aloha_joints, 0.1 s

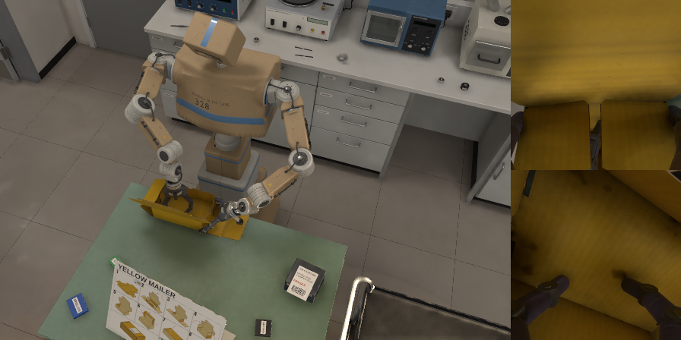R joints 100 -7 -123 69 -52 11 53, 471 -32 879, 18 10 -98, -47 88 1, 55, tips 0 -37 146, 0 35 147. L joints 75 33 -98 77 -35 25 -41, 448 87 875, 1 -75 -66, 100 1 0, 126, tips 0 78 142, 0 -78 142. Torso joints 517. Base. Camera 1348 584 2506, -58 -19 -79, -32 95 1
[1.312, 0.568, -1.708, 1.340, -0.619, 0.438, -0.708, 1.00, 0.000, 0.078, 0.142, 0.000, -0.078, 0.142, 1.739, -0.125, -2.152, 1.202, -0.910, 0.184, 0.921, 0.44, 0.000, -0.037, 0.146, 0.000, 0.035, 0.147, 0.517, 0.000, 0.000, 0.000]

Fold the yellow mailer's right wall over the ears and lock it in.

[1.316, 0.564, -1.708, 1.333, -0.622, 0.444, -0.707, 0.99, 0.000, 0.048, 0.151, 0.000, -0.033, 0.151, 1.721, -0.140, -2.165, 1.185, -0.907, 0.178, 0.919, 0.50, 0.000, -0.037, 0.146, 0.000, 0.043, 0.149, 0.517, 0.000, 0.000, 0.000]
